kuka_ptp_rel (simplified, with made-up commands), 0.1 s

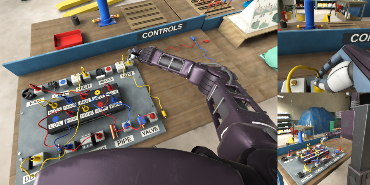R joints 60 21 -82 76 30 -36 96, 608 51 82, 9 61 -79, 99 -14 1, 0, tips 14 30 104, 15 45 105, 6 37 54, -8 34 48, -18 34 43. Torso joints 727. Base. Head 0 62. Camera 113 -2 609, 47 0 -88, 0 -100 0

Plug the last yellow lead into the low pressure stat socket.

PTP_REL {A1 -0.11, A2 0.03, A3 0.07, A4 0.14, A5 -0.20, A6 -0.09, A7 0.10}
GRIP(0.6)
